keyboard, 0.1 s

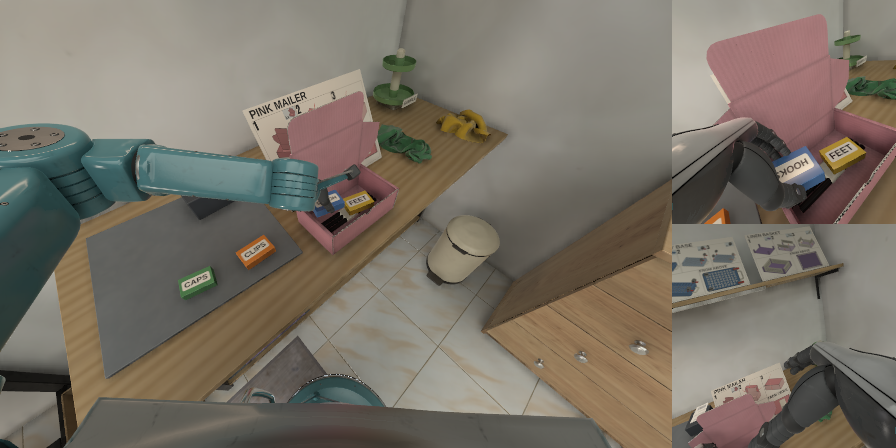R 355 -12 433, -82 57 -4, -5 0 100, 96, tips 15 -12 123, 21 106 124, 4 106 125. L -27 396 375, 36 91 19, 47 -1 -88, 43, tips 15 -17 124, 22 -75 125, 4 -75 125. Base. Head 2 53. Camera 540, 0 79 61, 100 0 0

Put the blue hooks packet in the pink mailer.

L> d6 f8 w10 q4 x15 middle 1 0 2
